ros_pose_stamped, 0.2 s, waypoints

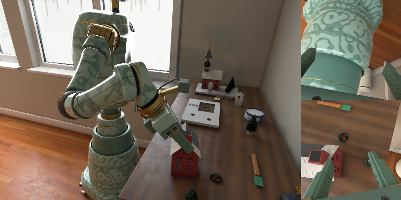R 376 -620 1027, 61 13 -78, 23 -97 1, 57. L 45 292 626, -1 -58 -82, 100 0 -1, 110. Base. Camera 318 -1034 1323, -6 91 -41, 100 8 1
right_pose: {position: {x: 0.3760, y: -0.6198, z: 1.0266}, orientation: {x: -0.938, y: -0.109, z: -0.328, w: 0.033}}
right_gripper: {position: 0.0569}
left_pose: {position: {x: 0.0446, y: 0.2920, z: 0.6263}, orientation: {x: 0.675, y: 0.674, z: -0.217, w: 0.210}}
left_gripper: {position: 0.1100}
base: {forward: 0.0000, left: 0.0000, turn_left: 0.000}

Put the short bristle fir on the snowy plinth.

right_pose: {position: {x: 0.3741, y: -0.6601, z: 0.9416}, orientation: {x: -0.948, y: -0.056, z: -0.312, w: 0.022}}
left_pose: {position: {x: 0.0451, y: 0.2926, z: 0.6264}, orientation: {x: 0.675, y: 0.674, z: -0.217, w: 0.210}}
base: {forward: 0.0000, left: -0.0001, turn_left: 0.000}
